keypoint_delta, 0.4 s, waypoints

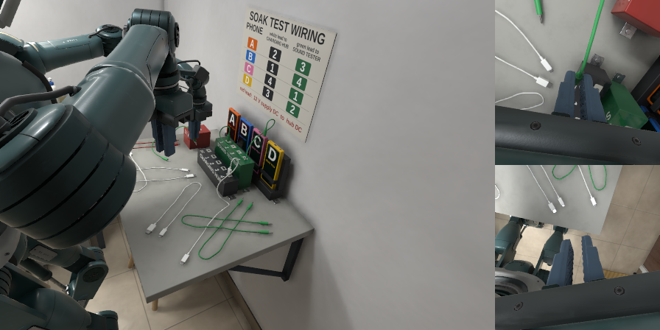R -122 294 476, 4 100 6, 84 0 -55, 13. L -126 487 892, -2 100 3, 74 -1 67, 8. Base. Camera 606, 8 55 83, 99 -14 0

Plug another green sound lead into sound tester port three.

R499500500501501499501501499 L561476415475473586478473614 B500500500
